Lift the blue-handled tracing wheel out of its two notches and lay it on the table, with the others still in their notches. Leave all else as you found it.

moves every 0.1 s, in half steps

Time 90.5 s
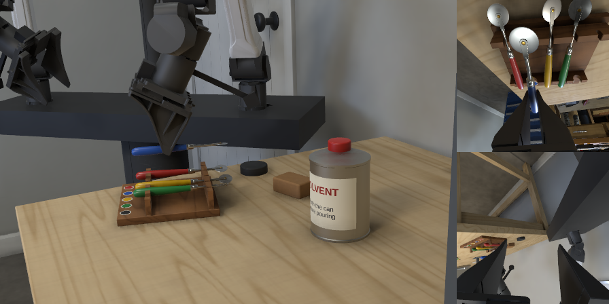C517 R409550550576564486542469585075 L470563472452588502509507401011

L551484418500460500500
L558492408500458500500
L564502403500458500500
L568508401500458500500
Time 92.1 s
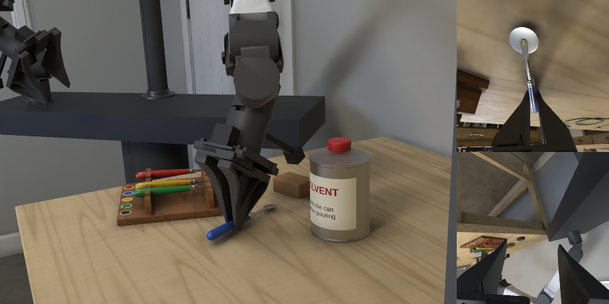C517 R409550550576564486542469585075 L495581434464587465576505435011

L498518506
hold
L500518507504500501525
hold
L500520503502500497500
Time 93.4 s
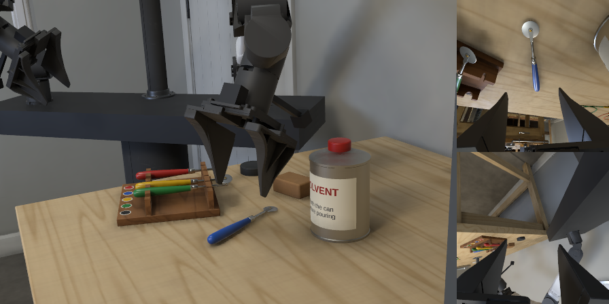C517 R409550550576564486542469585075 L500566439464587466576507435075

L533430526
L525456523
L516480516
hold
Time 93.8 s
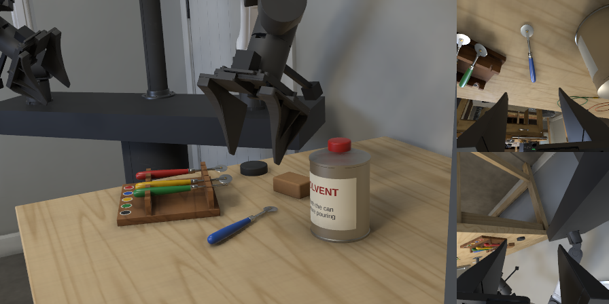C517 R409550550576564486542469585075 L504559442464587466576506435075

hold
hold
hold
hold
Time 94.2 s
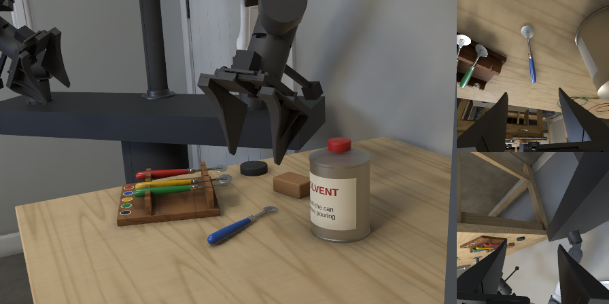C517 R409550550576564486542469585075 L504559442464587466576506435075

hold
hold
hold
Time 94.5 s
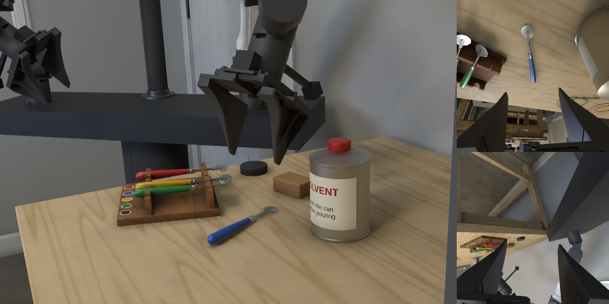C517 R409550550576564486542469585075 L504559442464587466576506435075

hold
hold
L500494503
done
